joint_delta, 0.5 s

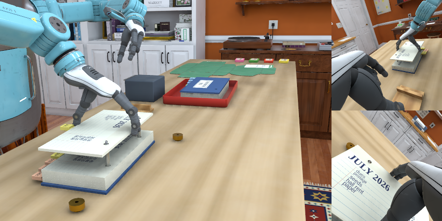R joints 112 42 -111 119 52 -69 90, 523 -154 72, 1 2 -100, 100 -2 1, 96, tips 15 -25 117, 21 115 119, 5 115 120. L joints 116 79 -104 122 125 -42 -5, 421 198 174, -18 -47 -86, -75 64 -19, 42, tips 15 -8 124, 15 -86 125, 6 -44 74. Torso joints 253. Base. Camera 857 -793 309, -29 92 -27, 96 29 -2

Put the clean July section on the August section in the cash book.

R497497500496504501498500t499514505i500483505m500491502 L500500500500500500500499t500501500i500499500m500500499 B500500500
